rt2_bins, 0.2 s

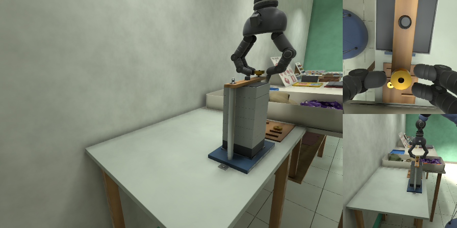R 587 -292 231, 0 0 -100, 89 -45 0, 36, tips 0 -30 159, 15 28 160, -15 28 160. Camera 657 305 286, 34 -90 -29, -94 -33 -6

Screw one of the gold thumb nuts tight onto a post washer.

0 128 128 128 128 128 129 194 128 128 128 128 128 128 128 128 128
